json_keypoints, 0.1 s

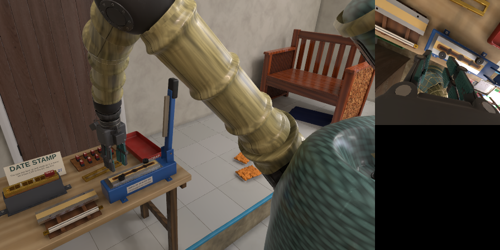R 530 -519 165, 1 -2 -100, -79 -61 0, 38. Base. Camera 415 259 695, -16 -87 -46, -98 18 0
{"arm": {"points": [528.3, -515.9, 284.7, 552.7, -501.1, 164.6, 507.3, -536.4, 164.8]}, "base": [0.0, 0.0, 0.000]}

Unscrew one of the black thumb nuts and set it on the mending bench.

{"arm": {"points": [523.5, -526.6, 247.1, 547.8, -514.2, 126.8, 496.6, -540.4, 127.5]}, "base": [0.1, 0.0, 0.000]}
